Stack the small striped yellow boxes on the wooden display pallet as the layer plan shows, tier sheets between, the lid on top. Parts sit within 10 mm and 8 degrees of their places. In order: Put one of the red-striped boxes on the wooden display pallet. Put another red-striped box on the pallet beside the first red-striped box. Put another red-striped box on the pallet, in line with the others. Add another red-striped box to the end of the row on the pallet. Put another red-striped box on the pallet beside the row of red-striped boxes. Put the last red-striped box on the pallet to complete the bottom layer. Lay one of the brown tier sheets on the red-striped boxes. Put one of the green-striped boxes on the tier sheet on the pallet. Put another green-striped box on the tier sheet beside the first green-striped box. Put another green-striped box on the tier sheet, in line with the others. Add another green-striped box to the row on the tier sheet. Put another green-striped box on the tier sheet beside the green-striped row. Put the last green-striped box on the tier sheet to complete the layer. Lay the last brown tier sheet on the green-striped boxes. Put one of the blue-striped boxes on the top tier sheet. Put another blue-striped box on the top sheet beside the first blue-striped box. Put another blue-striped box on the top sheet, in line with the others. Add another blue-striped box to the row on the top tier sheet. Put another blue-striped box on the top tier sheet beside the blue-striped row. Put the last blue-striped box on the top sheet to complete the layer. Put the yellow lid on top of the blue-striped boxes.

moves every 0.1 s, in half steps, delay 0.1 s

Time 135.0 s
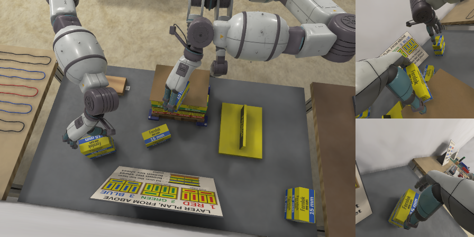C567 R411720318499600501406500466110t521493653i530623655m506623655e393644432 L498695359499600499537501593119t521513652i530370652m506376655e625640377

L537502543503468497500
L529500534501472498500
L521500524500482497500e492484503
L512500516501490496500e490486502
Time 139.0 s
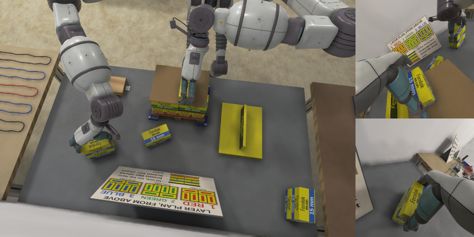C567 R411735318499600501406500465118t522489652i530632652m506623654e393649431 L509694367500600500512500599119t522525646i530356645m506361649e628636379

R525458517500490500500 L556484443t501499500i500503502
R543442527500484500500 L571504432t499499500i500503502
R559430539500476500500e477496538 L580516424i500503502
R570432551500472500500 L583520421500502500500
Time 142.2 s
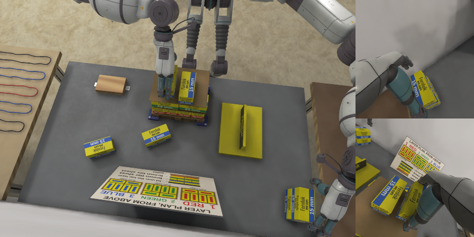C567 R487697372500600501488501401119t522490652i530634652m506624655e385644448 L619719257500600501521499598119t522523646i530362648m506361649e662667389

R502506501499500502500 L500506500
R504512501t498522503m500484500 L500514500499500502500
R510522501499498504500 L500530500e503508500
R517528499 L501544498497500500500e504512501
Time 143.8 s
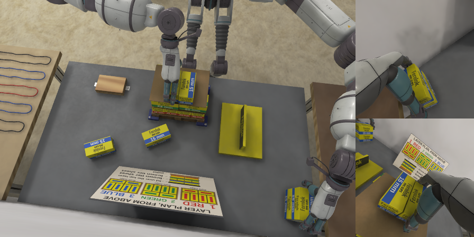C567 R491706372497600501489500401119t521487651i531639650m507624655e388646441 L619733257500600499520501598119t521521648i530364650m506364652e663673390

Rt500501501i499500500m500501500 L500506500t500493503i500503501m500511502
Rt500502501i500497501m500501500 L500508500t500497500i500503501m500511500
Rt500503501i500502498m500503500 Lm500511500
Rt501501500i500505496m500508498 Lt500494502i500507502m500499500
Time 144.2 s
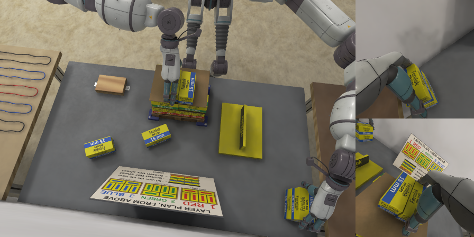C567 R491706372497600501489500401119t522480650i530639650m507626655e388646441 L618734257500600499520502598119t521521649i530365652m506378654e663673390

R500500500t500497498i500507493m499510496 Lt500482506i500512504m500501501
R500488497t500493496i500508489m499510495 Lt500470508i500517505m500505501
R498472493t499495497i500506492 Lt501459508i499522506m500510500
R495448490500502500500t500499498i500501499 Lm500508500
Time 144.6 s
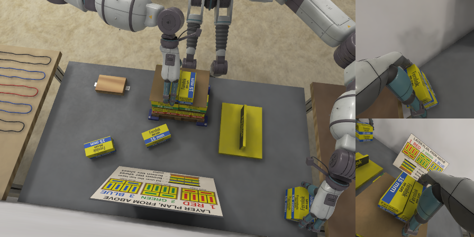C567 R491705372497600500489500401119t522476647i530645642m506637650e388645442 L618733257499600498520502598119t520520649i530368653m506379655e663673390

R486436488500506500500t500501500i500498504e499472513 L500506500t502462507
R473440479500512500500t500501500i500496504e497474516 L496500505i499522505m500508500
R457456470500518500500i500496503e494502510 L491490511
R439480457500524500500i500496502e489526506 L479472524503498500500
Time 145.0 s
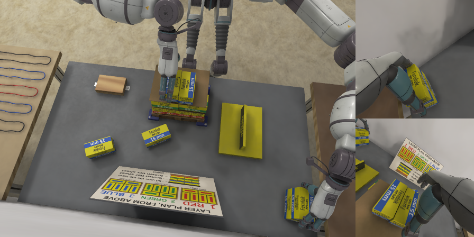C567 R487693369498600500483500401119t522476646i530644644m506639649e387642444 L618733258500600499520501598119t520517650i530367652m506380655e664673391

R424504450500530500500i500497502e489530506 L466456539
R414524446500534500500i500497502e491522508 L451452558e533466523
R413534445500534500500i500497502e492520509 L441458570e533466526
R414544443499534502500e495522503 L434464581500498500500
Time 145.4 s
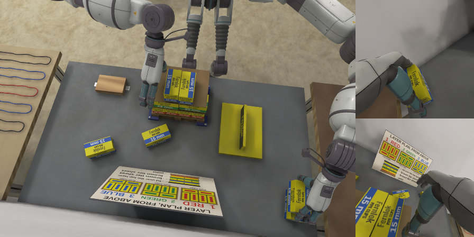C567 R472694358499600501462501407119t522477646i530640647m506639649e385647446 L610725267500600499520501598119t520518650i530368653m506380655e670667395

R414552443499534502500e497520500 L429470584
R415556442499534502500 L428472585503498500500
R416556445499534502500 L428472585
R417558446499534502500 L428468585503498500500
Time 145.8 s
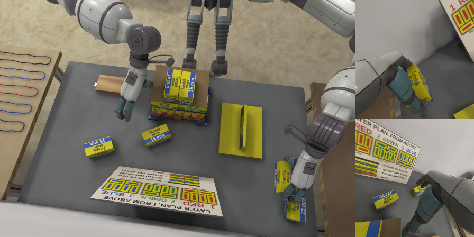C567 R455704347499600502442501419119t522477646i530639648m506639649e384652445 L596719284500600499518501598119t520518650i530368653m506380655e675663399

R417560446499534502500 L428470585e505476507
R418560444499534502500 L425472586e500476503
R418560444497534503500 L428472585503498500500e496478499
R417562446497532503500 L426472587e490480494
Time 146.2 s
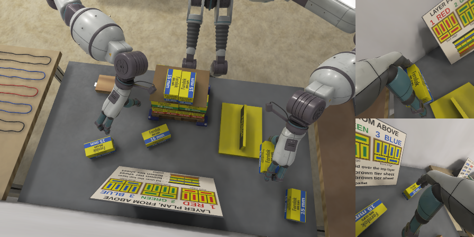C567 R438716336500600502424502435119t522477646i530639648m506639649e386656442 L581713302500600499517501599119t520518650i530368653m506380655e676659400

R417560446497532503500 L428470585e488482492
R421558447497532500500 L425470586503498500500e484478488
R427556449497530500500 L426472587e476476485
R435548456497526503500 L426472584e472474481
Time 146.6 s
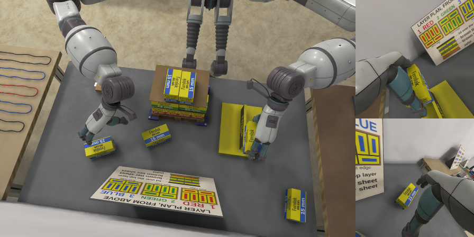C567 R421728325500600502411501454119t522477646i530639648m506639649e389660436 L566707320500600499515501599119t520518650i530368653m506380655e673655398

R448540465497522503500 L428472585e467472479
R466526475497514503500 L426470587503498500500t503464507i499522506
R479518487499508502500 L426472587
R490506494499504502500 L425470586
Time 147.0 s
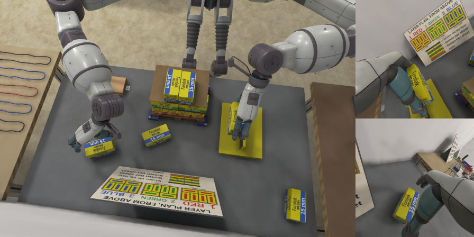C567 R412735318500600502406500467119t522477646i530639648m506639649e391662431 L551702337500600500514500599119t521518650i530369653m506380655e666650394

L426474587e446468471
R500500500 L428480585501498498500e437464469
L432484581e436464470
L439490569
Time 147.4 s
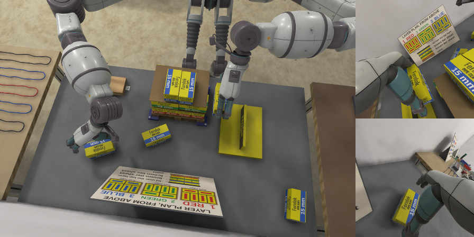C567 R411735318499600501405500468119t522477646i530639648m506639649e391662431 L538697353500600500513500599119t521518650i530369653m506380655e657645389

L452494554
L467498538502498501500
L482498524
L492498512
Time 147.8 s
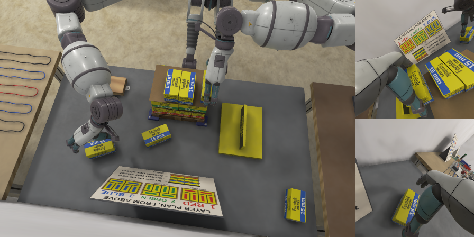C567 R411736318499600501405500468119t522477646i530639648m506639649e391662431 L527696365500600500511500599119t521518650i530369653m506380655e646641384

L497498503
hold
L500500500
R500502500 Li499520505m500509501
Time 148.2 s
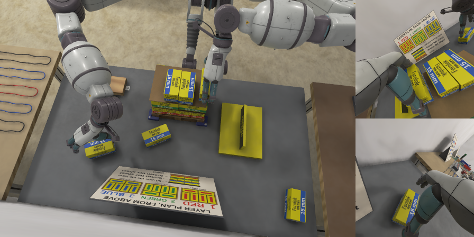C567 R411735318499600501405500468119t522477646i530639648m506639649e391662431 L527696366500600500512500599119t521518650i530369653m506380655e645641384

R500506500 L497504500500502500500
R500514500 L494510500
R500530500 L487520499497502500500
R500544500 L482528500e480508490
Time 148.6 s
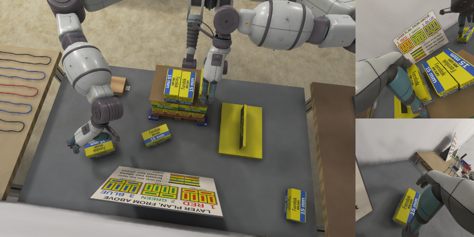C567 R411738318499600501405500468119t522477646i530639648m506639649e391663431 L526698366500600499513501599119t521518650i530368653m506380655e644642383

R500552500e501514496 L477530501e479508487
R500550500e502512494 L480528501e481508488
R500540500 L489518501
R500526500 L496510502
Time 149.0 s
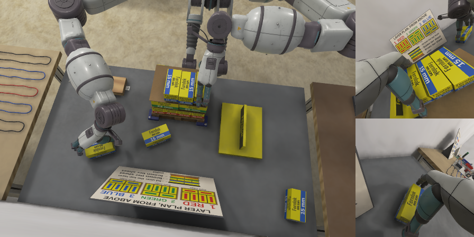C567 R411749318499600501405500468119t522477646i530639648m506639649e392666430 L522704366500600499513501599119t521518650i530368653m506380655e640644381

R500510500 L500504503499500502500
hold
Lt501464506
hold
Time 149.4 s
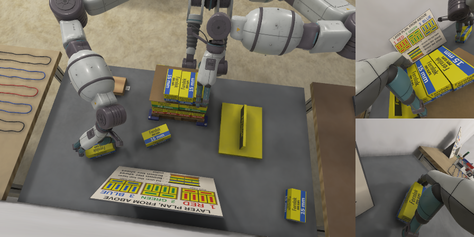C567 R411750318499600501405500468119t522477646i530639648m506639649e392667429 L522704366499600498513502599119t521517650i530368653m506380655e640644381

Rt500501500m500498501 Lt500474506i499515505m500506500
R500502500t500504503i500496503m500495503 L500502500t500492502i500505502m500502500
R500504500t500507505i500493505m500492505 Lt500501500i500499500m500499500
R500506500t500510505i500490505m500490503 L500502500
R500506500t500507503i500489504m500489502 Lt500500499i500499500
